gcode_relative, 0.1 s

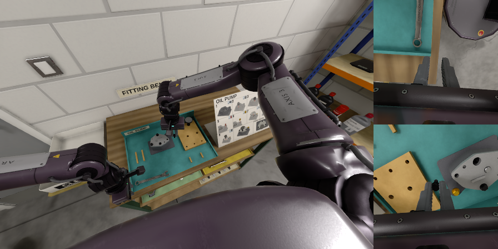R 502 -63 919, 0 0 -100, 25 97 0, 11. L 292 180 898, 0 0 -100, -100 -9 0, 20. Base. Camera 128 -20 1490, 58 -18 -79, -29 -96 0

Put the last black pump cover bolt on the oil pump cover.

T1 G91 G1 X2.2 Y9.4 Z0.0 A-0.1 B0.1 C7.6 S0.1
